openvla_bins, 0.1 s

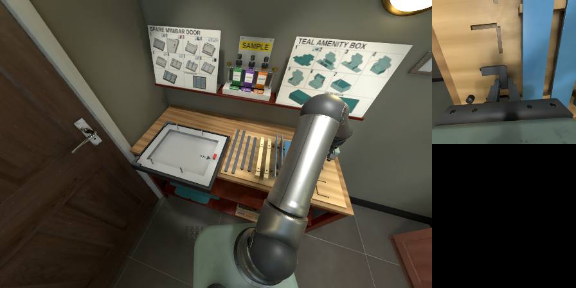R 548 91 802, 0 65 76, -95 -23 20, 16. Base. Camera 698, 0 -66 -75

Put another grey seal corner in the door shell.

124 121 121 128 125 125 1 128 128 128
